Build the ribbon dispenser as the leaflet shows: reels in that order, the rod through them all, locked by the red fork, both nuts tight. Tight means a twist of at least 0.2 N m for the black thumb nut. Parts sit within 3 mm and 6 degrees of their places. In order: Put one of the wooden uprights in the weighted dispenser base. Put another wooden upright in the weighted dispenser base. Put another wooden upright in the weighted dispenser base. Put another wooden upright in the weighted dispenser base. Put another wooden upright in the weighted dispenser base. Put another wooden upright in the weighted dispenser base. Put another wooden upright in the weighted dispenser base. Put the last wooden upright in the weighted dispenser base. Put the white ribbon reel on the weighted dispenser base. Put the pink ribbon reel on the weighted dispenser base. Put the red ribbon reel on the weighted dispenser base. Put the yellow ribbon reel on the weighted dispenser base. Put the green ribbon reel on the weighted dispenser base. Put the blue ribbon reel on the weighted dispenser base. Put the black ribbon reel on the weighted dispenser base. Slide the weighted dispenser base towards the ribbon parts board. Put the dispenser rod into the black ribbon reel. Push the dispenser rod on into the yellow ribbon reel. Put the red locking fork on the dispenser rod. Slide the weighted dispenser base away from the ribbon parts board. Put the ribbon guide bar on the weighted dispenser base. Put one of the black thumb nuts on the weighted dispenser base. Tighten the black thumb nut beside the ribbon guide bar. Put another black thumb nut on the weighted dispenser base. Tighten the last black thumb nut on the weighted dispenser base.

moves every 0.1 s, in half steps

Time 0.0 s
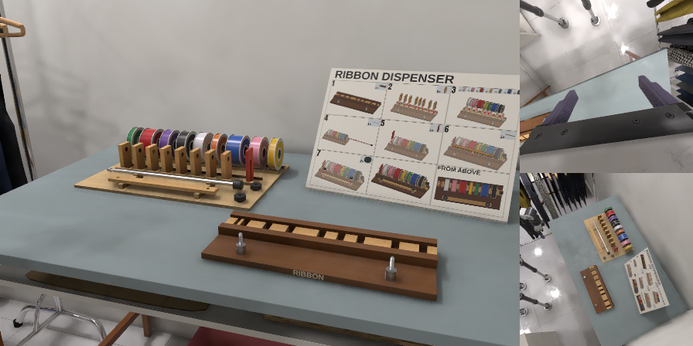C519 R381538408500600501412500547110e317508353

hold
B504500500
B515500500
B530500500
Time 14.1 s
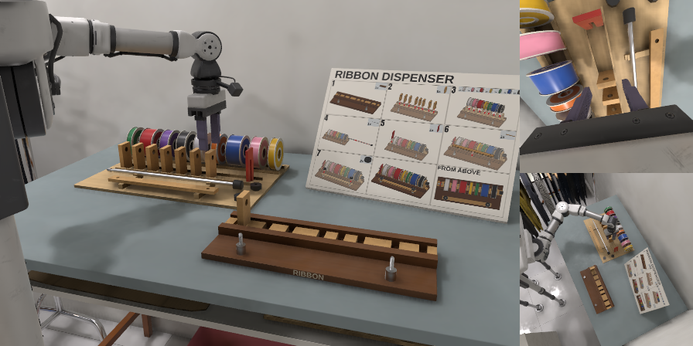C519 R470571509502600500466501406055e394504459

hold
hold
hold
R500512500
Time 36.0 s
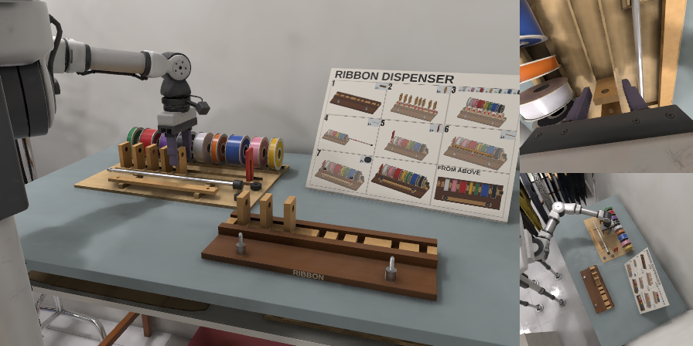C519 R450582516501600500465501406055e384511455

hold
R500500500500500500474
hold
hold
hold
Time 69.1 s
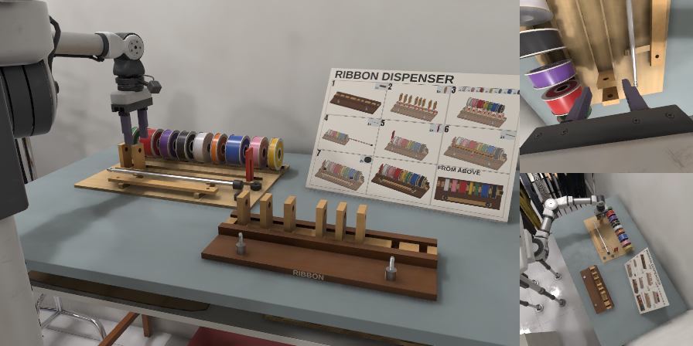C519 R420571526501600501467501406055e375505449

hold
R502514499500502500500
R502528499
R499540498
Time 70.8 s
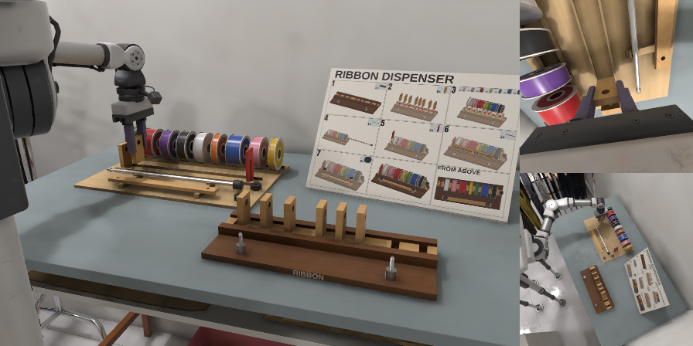C519 R420575526501600501465501406035e374507449

R533408474
R561424450
R581456432
R592484423
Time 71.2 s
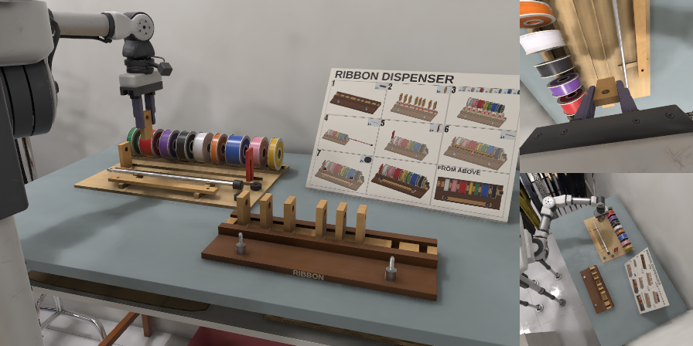C519 R431559517501600501465502406035e374497447

R599498419499500498500
R599500416
R599500416
R600498418
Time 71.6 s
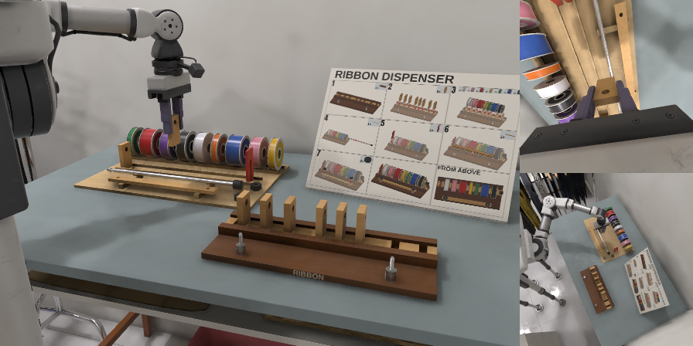C519 R453559499501600501465501406035e378494448

R600498418
R599500416
R599500416
R598500417
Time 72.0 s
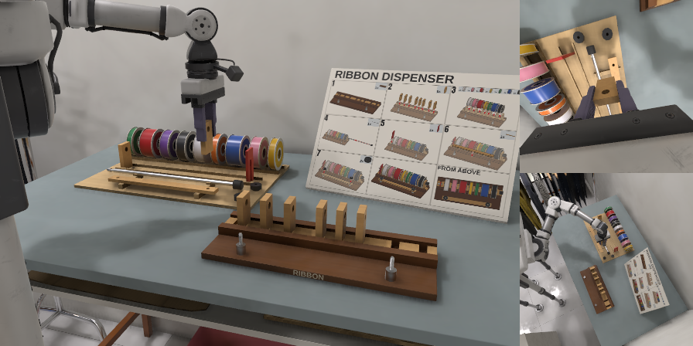C519 R474559481501600501465501406035e389491453

R599500419
R600500418
R599498416
R598498417
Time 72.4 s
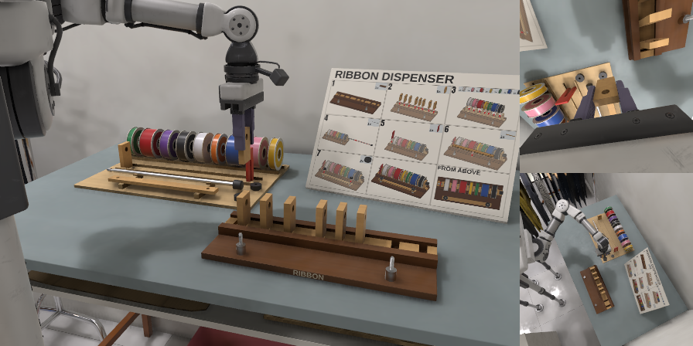C519 R493559465501600500465501406035e406489459

R598500417
R600502418500498500500e604524520
R600500418e609530515
R598500417
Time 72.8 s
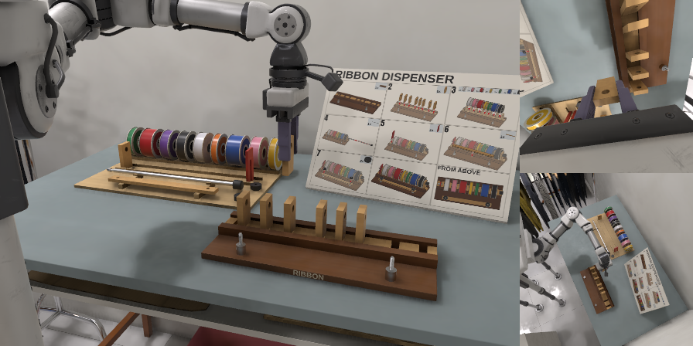C519 R517559445501600500466500406035e429491463

R598500417
R599500416
R599500416
R598502417
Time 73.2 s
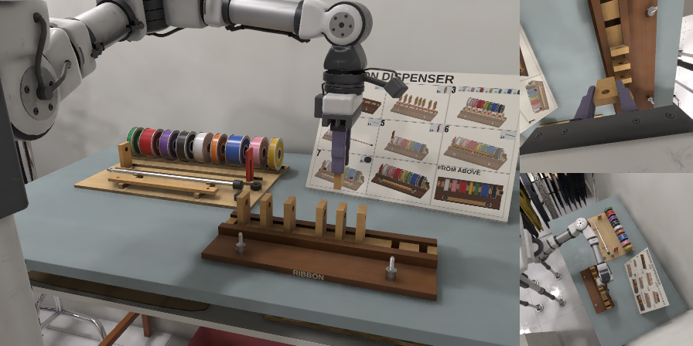C519 R538559427501600500466500406035e454492458

R592514423
R582530431
R556552453
R530568476
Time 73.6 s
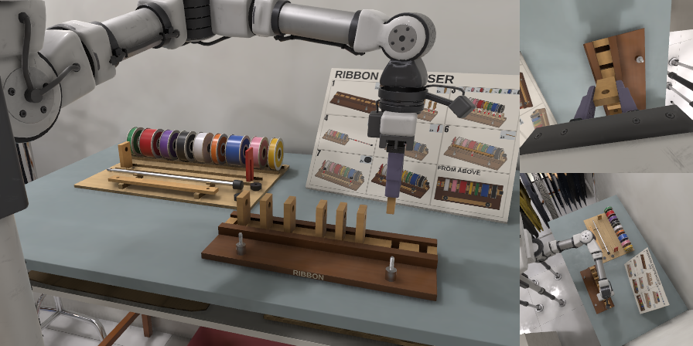C519 R555565413500600500466500406035e474496450

R509560492501500497500
R502540499
R500522500
R500510500
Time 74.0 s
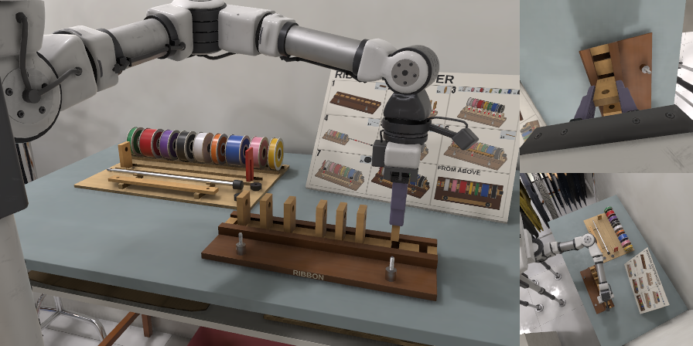C519 R556575412501600500466500406035e476501450

R500504500
R498502501
hold
hold
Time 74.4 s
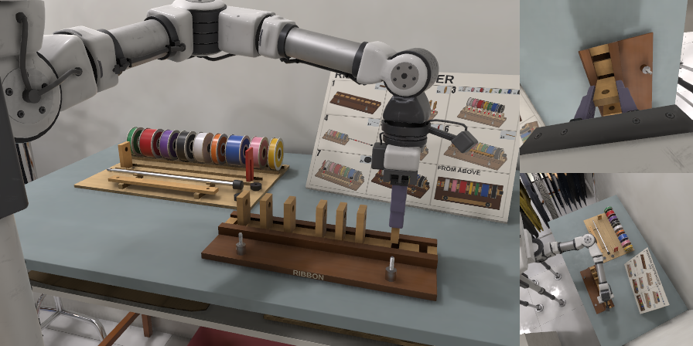C519 R556575412502600500466500406035e476501450

R500500500
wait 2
R502502499501500502500
R503504498501502502500
R503508498501502502500
R502510499
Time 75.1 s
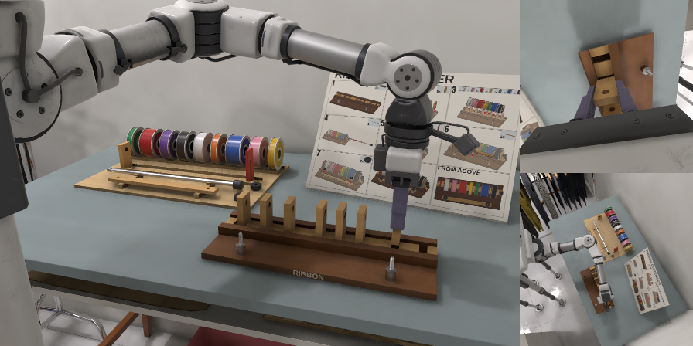C519 R557576412501600500465501406035e477502450

R500510500
R500510500
R500510500
R500510500
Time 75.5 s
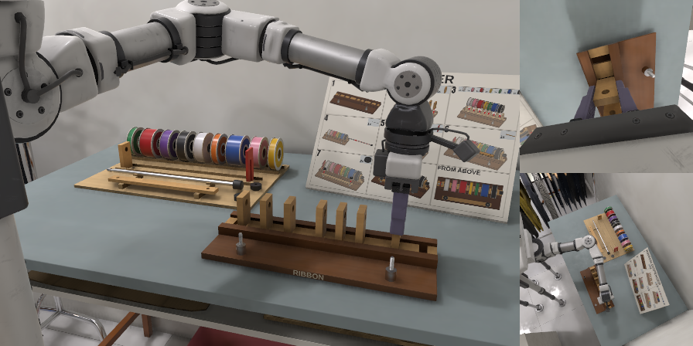C519 R557578412500600501465501406035e478503449

R500508500
R500508500
R500510500
R500510500
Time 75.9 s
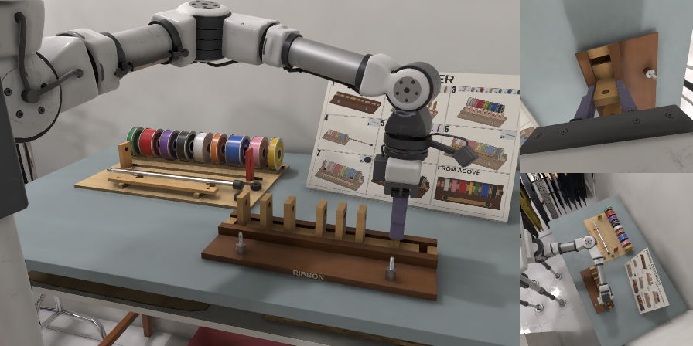C519 R557580412500600501465501406035e478504450

R500508500
hold
hold
R500500500499500503520
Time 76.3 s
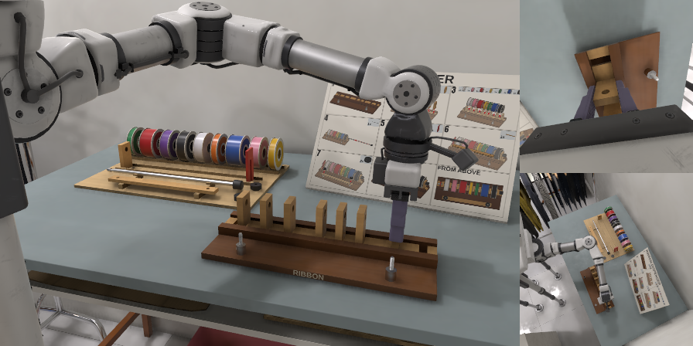C519 R557581412500600501465501406035e478504450

hold
R500500500500500500500
hold
hold
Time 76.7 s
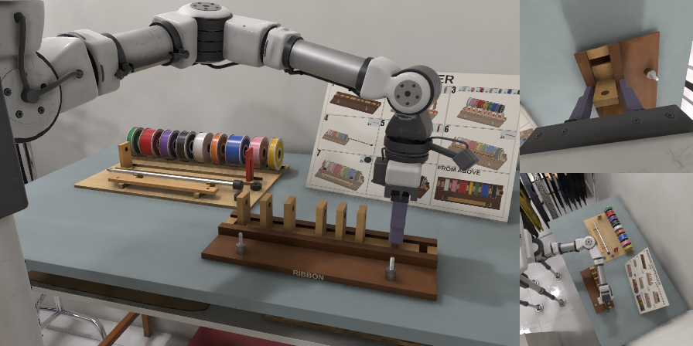C519 R557581412500600500465500406054e478504449

hold
R500498500
R500482500
R499462503
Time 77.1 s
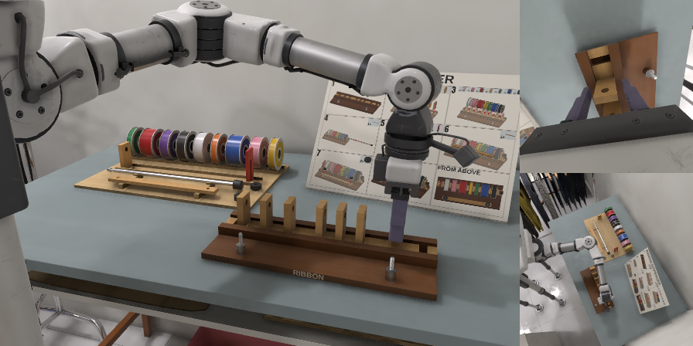C519 R557579412500600500465500406055e478504449

R493436509
R480424517
R453442539
R428472559
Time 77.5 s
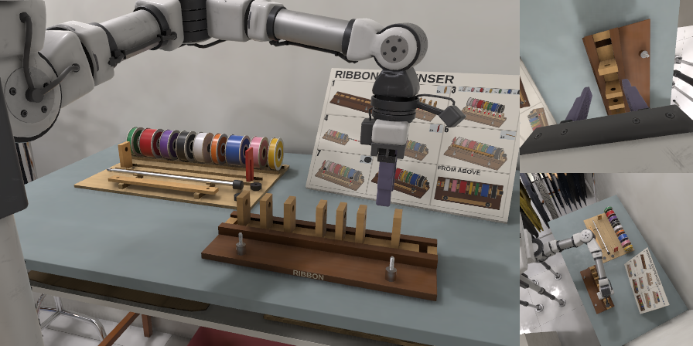C519 R552567416500600501465501406055e471496452

R417490567
R415498568
R415500568
R415500568
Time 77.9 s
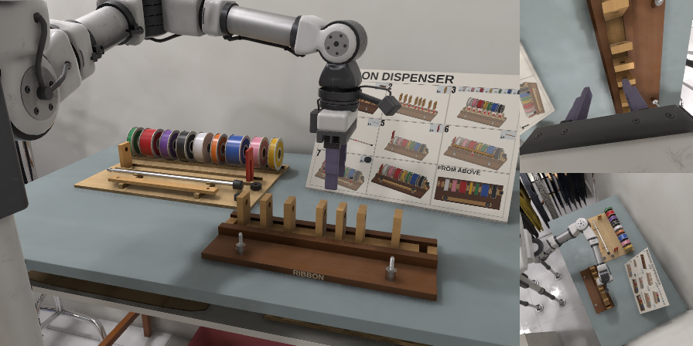C519 R531566433500600501465501406055e450494460

R415500568
R415500568500500500500
R415500568
R415500568
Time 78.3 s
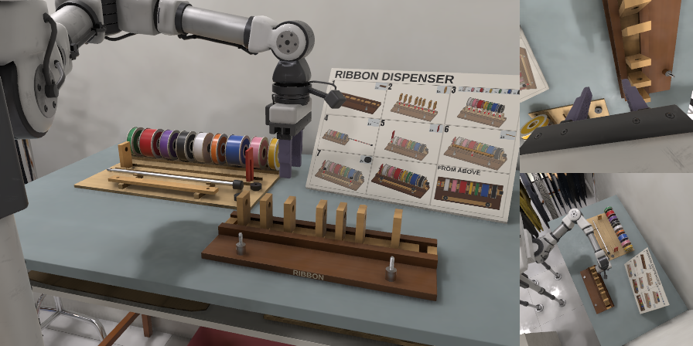C519 R513566447501600501465501406055e428493463

R415500568
R415500568498500501500
R415500568
R416502570
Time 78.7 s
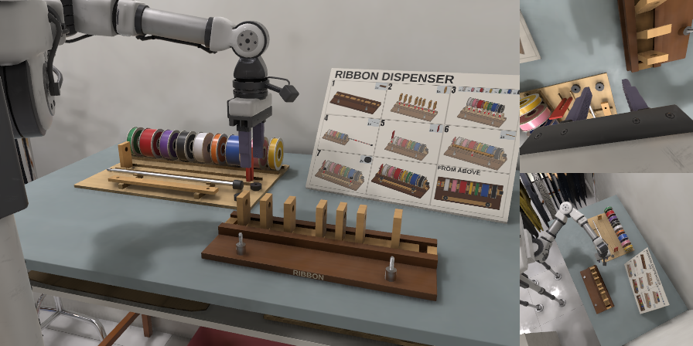C519 R494566462500600500465500406055e408493461

R416502570
R413500569
R413500569
R415500568e434514474
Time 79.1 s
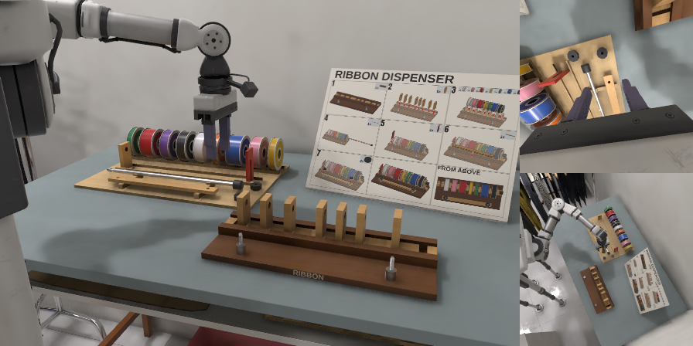C519 R476566477500600501465501406055e392494456

R415500568500498500500
R415500568
R415500568500500500500
R415502568
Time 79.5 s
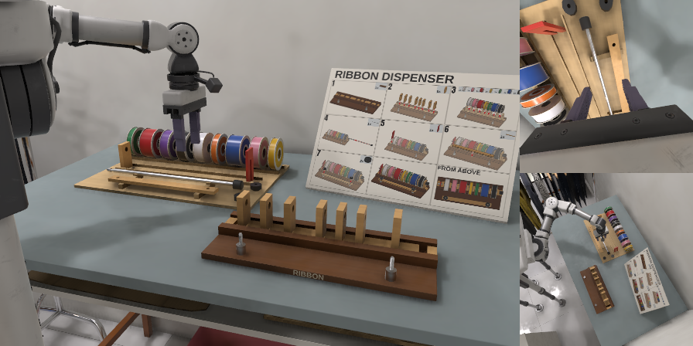C519 R460566490501600500466501406055e380497450

R415502568
R415502568
R415500568
R415500568
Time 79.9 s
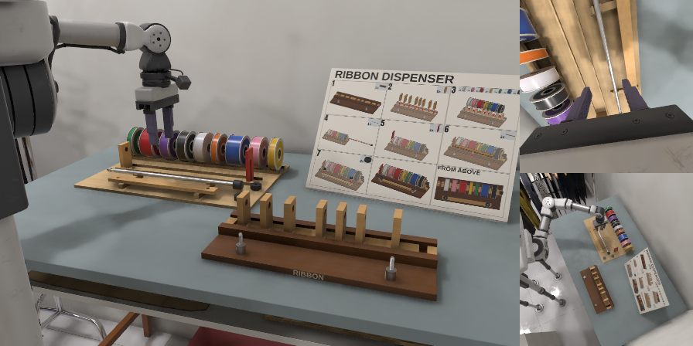C519 R439566506501600500466501406055e373500446

R415500568
R415500568
R415500568
R417502567
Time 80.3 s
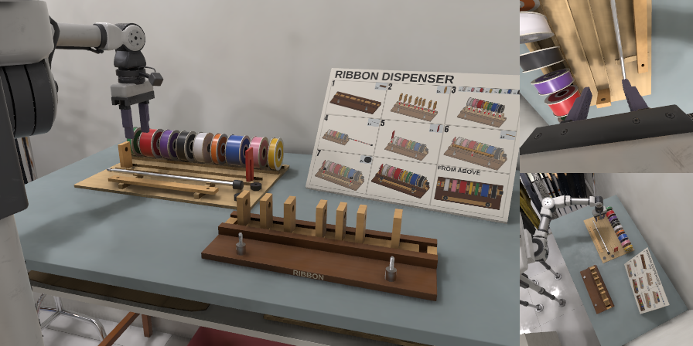C519 R421566521501600501466501406055e371502446

R426506560500500500500
R439512550
R464520530
R488526512
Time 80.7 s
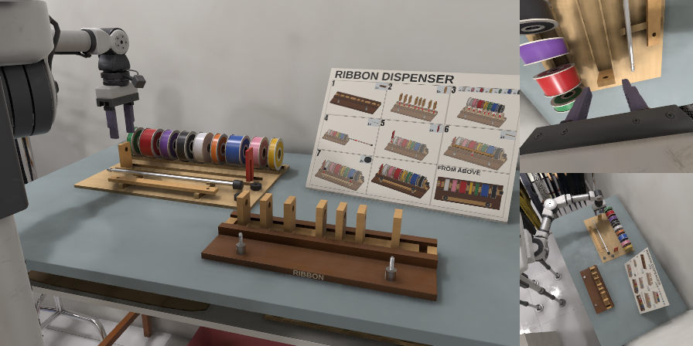C519 R410569530501600500466501406055e373506448

R500520500
R502512499
hold
hold
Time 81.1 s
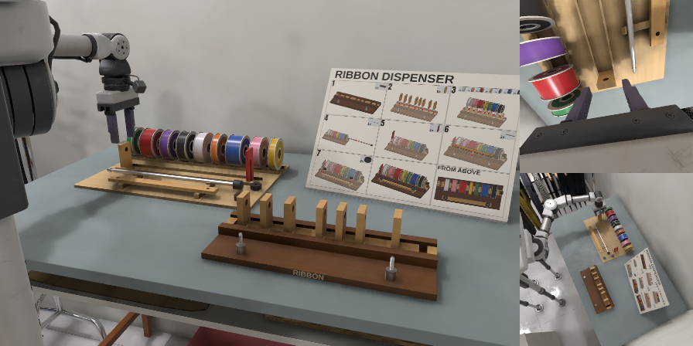C519 R410571530501600501466501406055e373507448

R500502500
hold
hold
hold
R500512500
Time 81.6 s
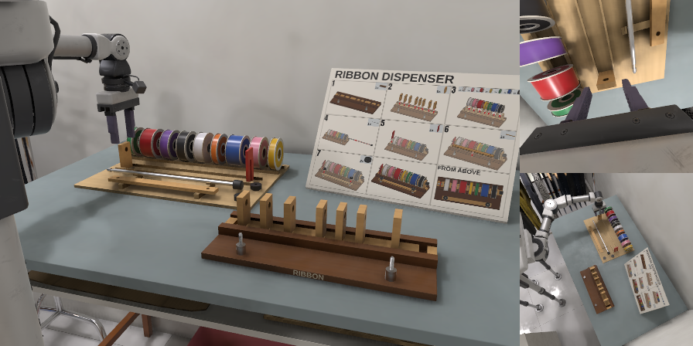C519 R410571530501600501466501406055e373507448

R499526498
R499536498
R500540500502500499500
R502536499
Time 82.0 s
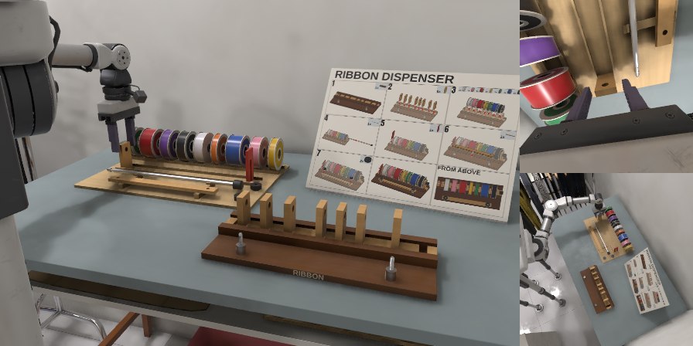C519 R410578530501600501466502406055e373511448

R500528500
R500516500
hold
hold
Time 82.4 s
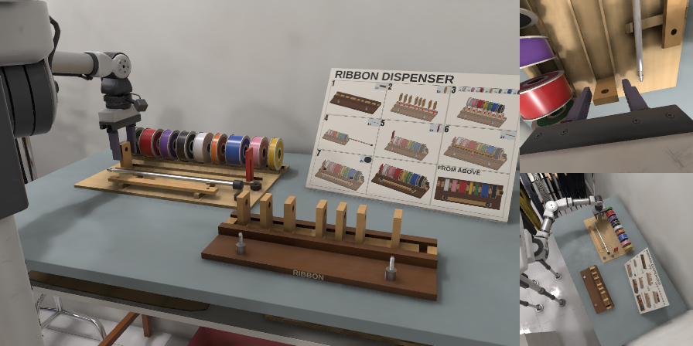C519 R410582530502600502466502406055e372513448

R500498500500500500473
hold
hold
hold
hold
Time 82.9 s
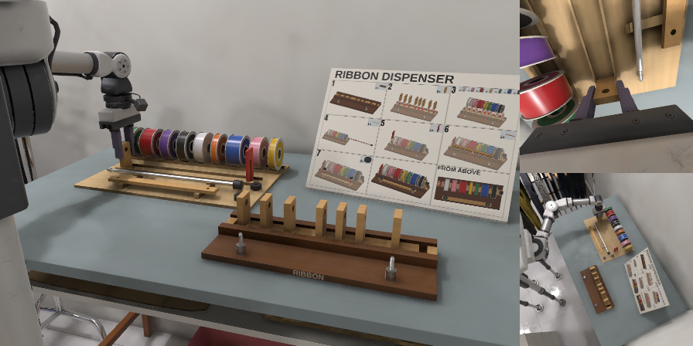C519 R410582530502600502466502406036e372513448

hold
hold
hold
R500482500500500500504
R500460500
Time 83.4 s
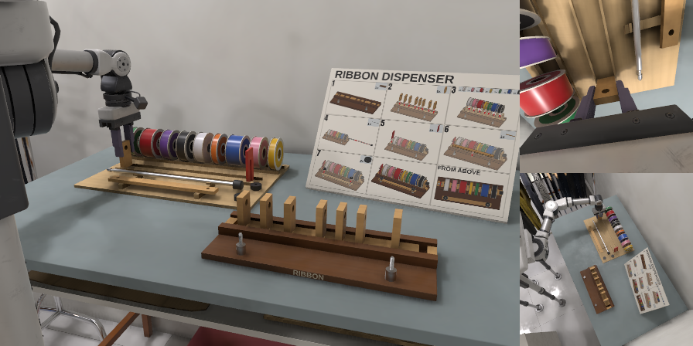C519 R410580530502600502466502406035e372512448

R500432500
R507414496
R527412479
R549428462
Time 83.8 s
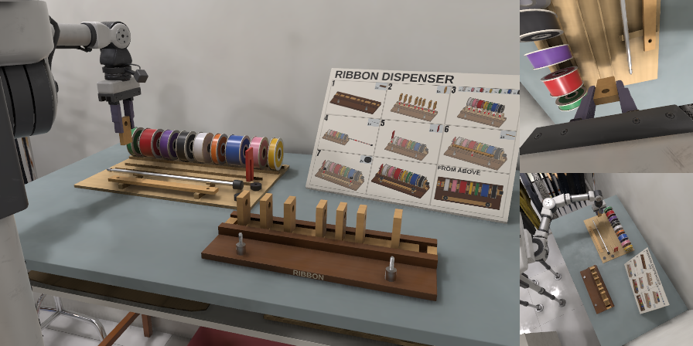C519 R414563527502600502466502406035e372503447

R568456446
R580482439
R586496433
R588500432
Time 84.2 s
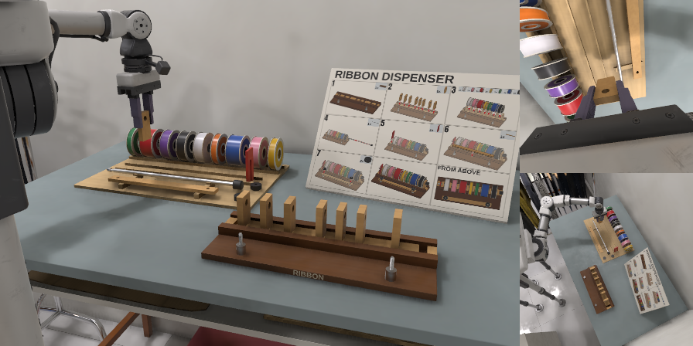C519 R429559515501600502466502406035e372498445

R588500432
R586500433
R586500433
R588500432
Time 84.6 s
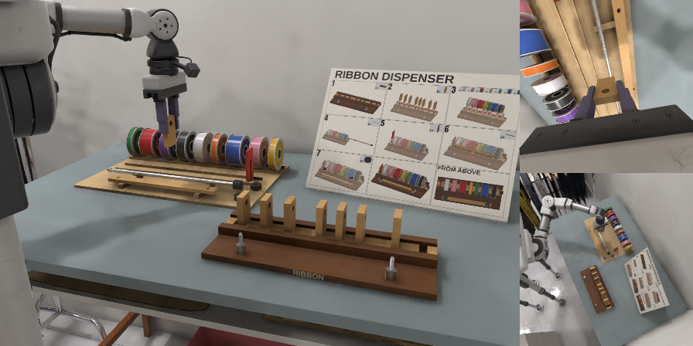C519 R450559499501600501466502406035e375495447

R588498432
R586498433
R586500433
R587500435
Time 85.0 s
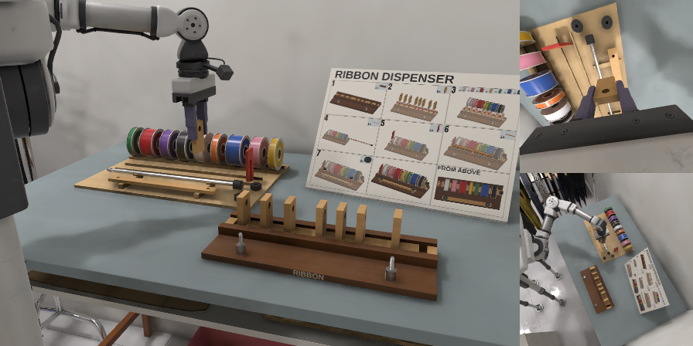C519 R468559484501600501466501406035e383493451

R587500435
R586498433
R587498431
R588500432
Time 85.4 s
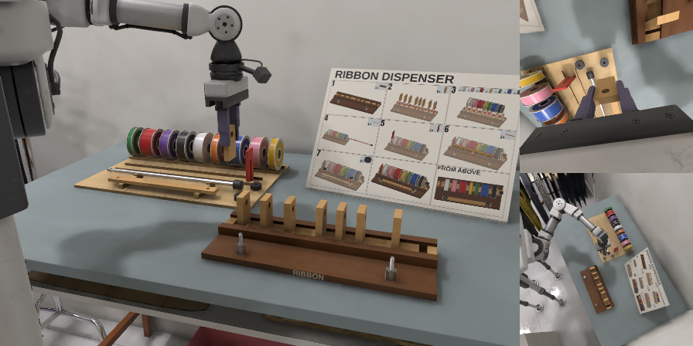C519 R487559470501600501466501406035e396490457

R586500433
R586500433
R586500433
R586500433
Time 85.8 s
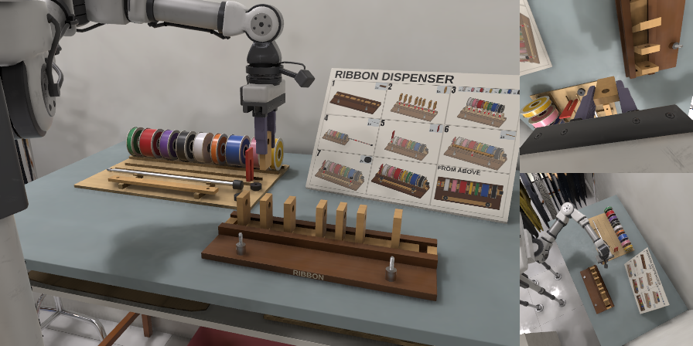C519 R506559455501600500466501406035e414489461

R586500433
R586500433
R586500433
R588500432
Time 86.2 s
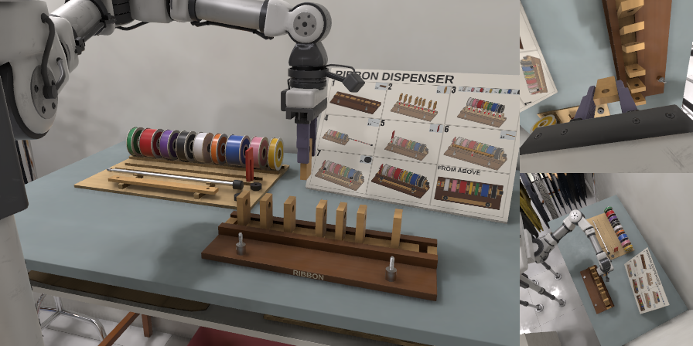C519 R524559441501600500466501406035e435489461

R588500432
R586500433
R586500433
R586500433
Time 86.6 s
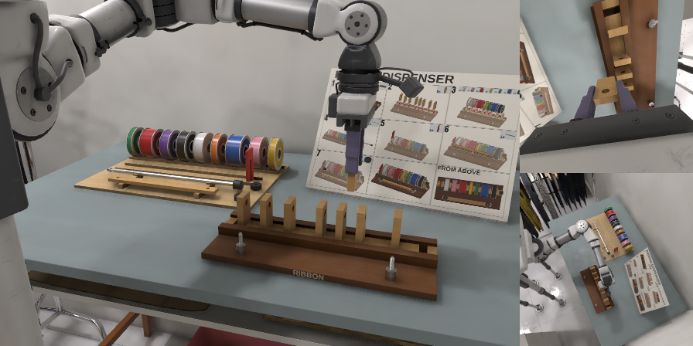C519 R543559426501600500466500406035e456489457

R586500433
R586502433
R583514435
R573530443
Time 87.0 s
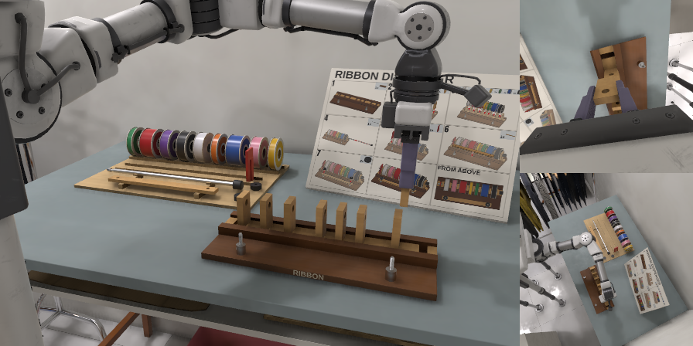C519 R561561412501600499466500406035e476492448

R551552461
R529566478502500499500
R511558491
R501540497
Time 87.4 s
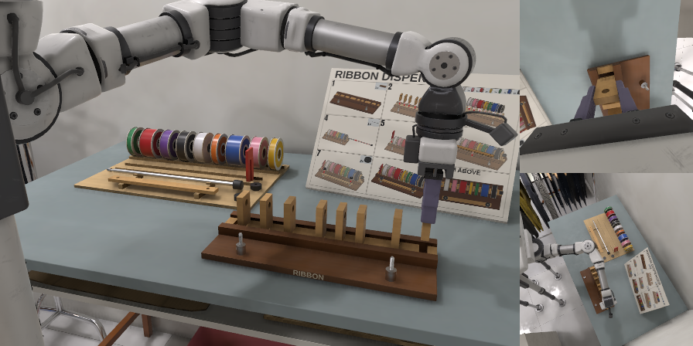C519 R567572408501600500466501406035e485499443

R498522501
R498512501
R500506500
hold
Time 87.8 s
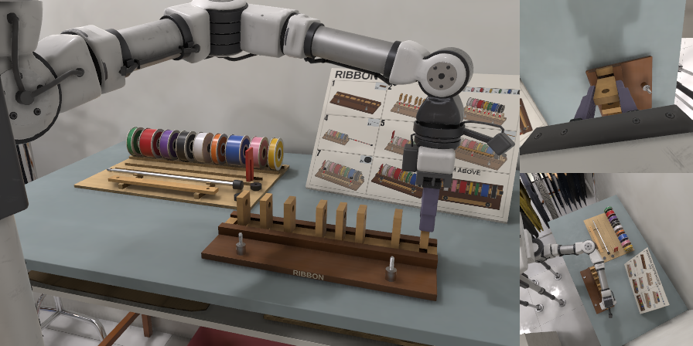C519 R567575408501600500466501406035e485501443

hold
R500500500
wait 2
R501502502
R501506502499498503500
R502510499
R502512499
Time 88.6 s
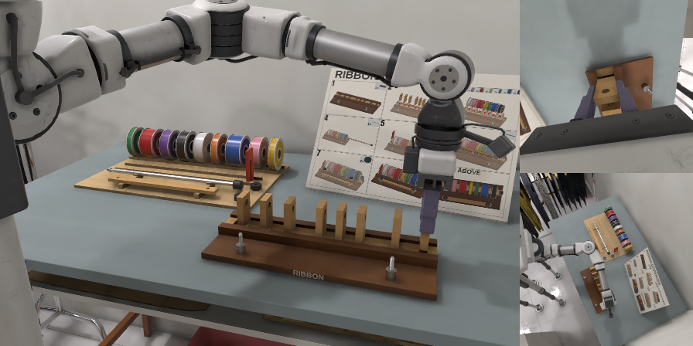C519 R567576408500600500467500406035e486502443

R500510500
R500510500
R500510500
R500512500
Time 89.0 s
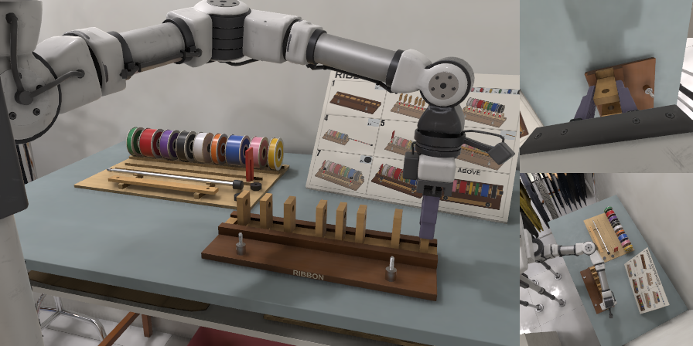C519 R567579408500600500467500406035e486503443

R500512500
R500510500
R500506500
hold
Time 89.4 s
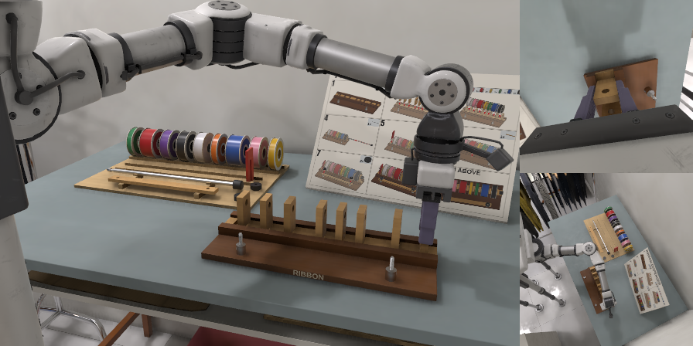C519 R567581408500600500467500406035e486504443

hold
R500502500500500500521
hold
hold
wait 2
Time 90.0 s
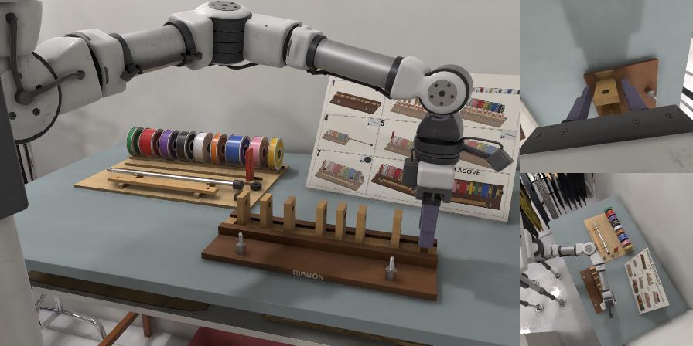C519 R567581408500600500467500406054e487504443

hold
R500496500
R500480500
R498460501
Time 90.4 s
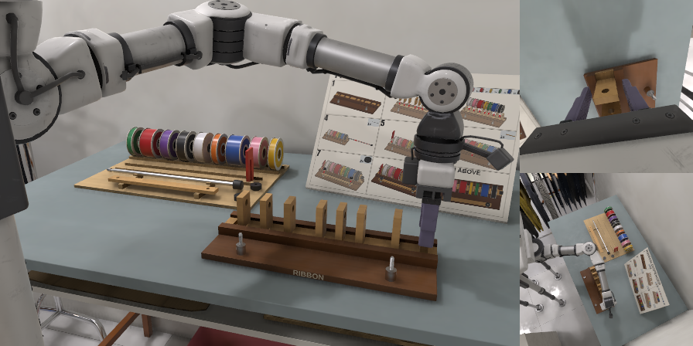C519 R567579408500600500467500406056e486503443

R492438510
R482426525500500500540
R460444551500500500540
R441472574500500500540
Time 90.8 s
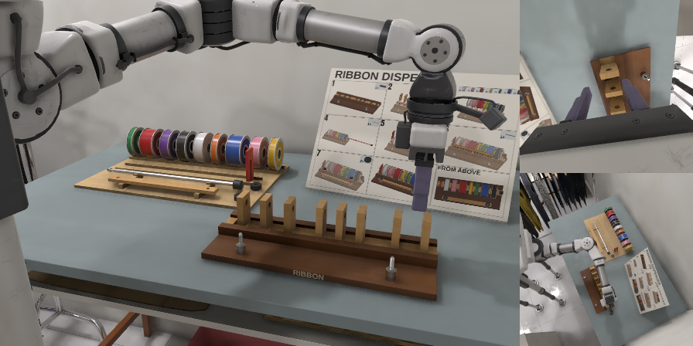C519 R563566414501600500466500406056e480496446

R432492586500500500540
R430498585500500500539
R430498585
R431498587
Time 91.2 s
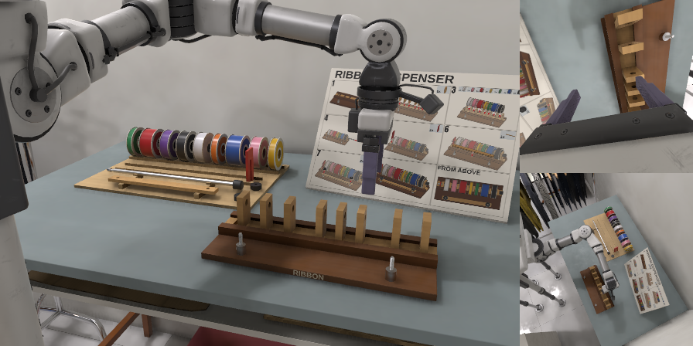C519 R548565432501600500466501406104e462494456

R431500587
R431500584
R431498584
R430498585
